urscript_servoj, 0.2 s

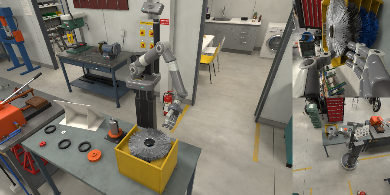R joints -75 45 -12 105 -97 61 -58, 525 443 273, 87 -16 -47, -48 1 -88, 31, tips 0 -28 176, 30 26 178, 0 26 178, -30 26 178. Torso joints 964. Base. Camera 1520 724 1192, -76 -34 -55, -38 93 -4
servoj([-1.3038, 0.7841, -0.2091, 1.8252, -1.6925, 1.0618, -1.0082])
rq_move(203)
set_thumb([0.000, -0.028, 0.176])
set_index([0.030, 0.026, 0.178])
set_middle([0.000, 0.026, 0.178])
set_ring([-0.030, 0.026, 0.178])
set_torso([0.964])
set_base([0.000, 0.000, 0.0000])

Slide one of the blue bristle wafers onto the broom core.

servoj([-1.3963, 0.9614, -0.2481, 1.7931, -1.7609, 1.1993, -0.8239])
rq_move(202)
set_thumb([0.000, -0.029, 0.176])
